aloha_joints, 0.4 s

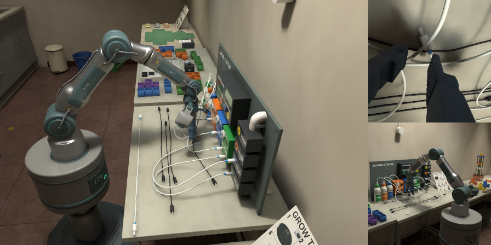R joints -32 37 94 -17 52 -147, 551 261 55, 10 -21 -97, 18 -96 23, 34. Torso joints 85. Base. Camera 821 -759 849, -24 79 -56, 96 30 1
[-0.565, 0.639, 1.644, -0.304, 0.904, -2.571, 0.38, 0.085, 0.000, 0.000, 0.000]

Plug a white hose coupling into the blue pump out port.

[-0.539, 0.653, 1.612, -0.226, 0.940, -2.353, 0.38, 0.085, 0.000, 0.000, 0.000]
